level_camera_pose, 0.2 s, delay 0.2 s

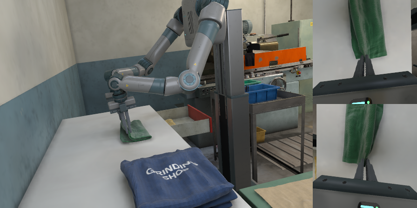R -254 402 1430, 11 99 -8, -97 9 -24, 9. L -188 402 1185, 7 99 13, 97 -10 22, 6. Base. Camera 1287, -3 23 97, 99 11 0
R437600608511599492403509476009 L453601546507599513597490522006 B500500500

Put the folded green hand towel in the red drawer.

R436604607511599492403509476006 L452606547506599512597491522005
